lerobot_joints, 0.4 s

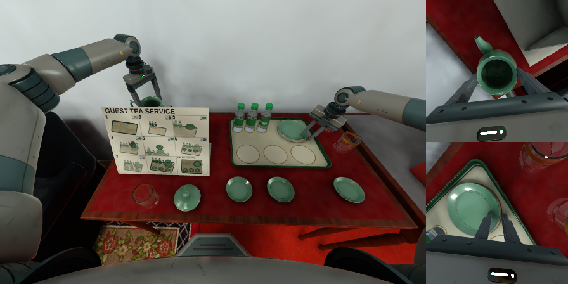R joints 89 62 -105 82 -85 67 64, 645 -519 20, 11 11 -99, -70 -70 -15, 30. L joints 94 35 -93 65 -86 90 -89, 754 299 160, 0 1 -100, -88 47 0, 109. Torso joints 649. Base. Head 0 50. Camera 133 -26 592, 64 1 -77, 0 -100 -2
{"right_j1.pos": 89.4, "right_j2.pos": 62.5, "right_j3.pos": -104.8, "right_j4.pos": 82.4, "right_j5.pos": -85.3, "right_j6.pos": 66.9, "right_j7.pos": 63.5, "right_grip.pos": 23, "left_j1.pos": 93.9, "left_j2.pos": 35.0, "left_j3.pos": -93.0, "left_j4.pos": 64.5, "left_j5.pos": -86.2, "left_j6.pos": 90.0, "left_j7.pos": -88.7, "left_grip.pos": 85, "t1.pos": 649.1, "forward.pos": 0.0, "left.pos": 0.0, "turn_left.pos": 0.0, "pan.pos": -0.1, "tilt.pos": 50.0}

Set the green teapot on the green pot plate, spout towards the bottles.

{"right_j1.pos": 91.5, "right_j2.pos": 63.1, "right_j3.pos": -104.2, "right_j4.pos": 83.1, "right_j5.pos": -84.4, "right_j6.pos": 69.4, "right_j7.pos": 63.0, "right_grip.pos": 23, "left_j1.pos": 100.4, "left_j2.pos": 34.2, "left_j3.pos": -93.3, "left_j4.pos": 63.6, "left_j5.pos": -82.8, "left_j6.pos": 94.9, "left_j7.pos": -59.3, "left_grip.pos": 77, "t1.pos": 649.5, "forward.pos": -0.1, "left.pos": 0.0, "turn_left.pos": 0.0, "pan.pos": -0.1, "tilt.pos": 50.0}
